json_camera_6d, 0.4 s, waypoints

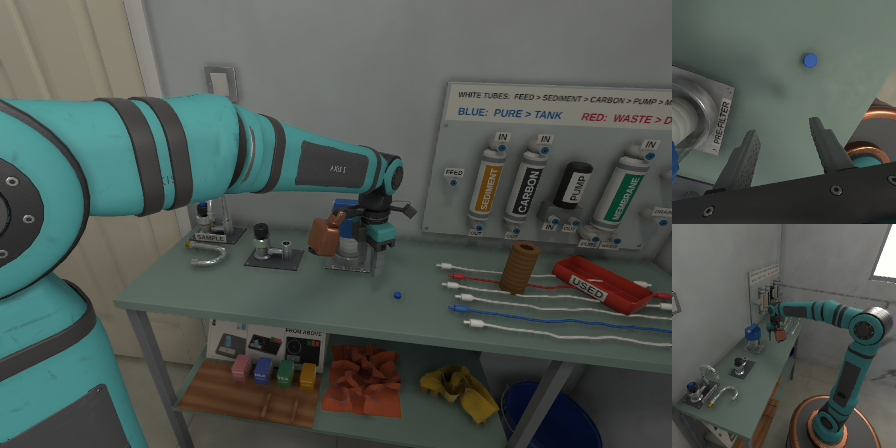R 79 95 718, -3 88 47, 45 43 -79, 54. Camera 501, 3 -88 -47
{"arm": {"position": [0.079, 0.095, 0.718], "rotation": [0.895, -0.184, 0.406, 0.445, 0.430, -0.785], "gripper": 0.054}}

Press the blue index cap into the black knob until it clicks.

{"arm": {"position": [0.153, 0.145, 0.726], "rotation": [0.885, -0.191, 0.424, 0.464, 0.426, -0.777], "gripper": 0.054}}
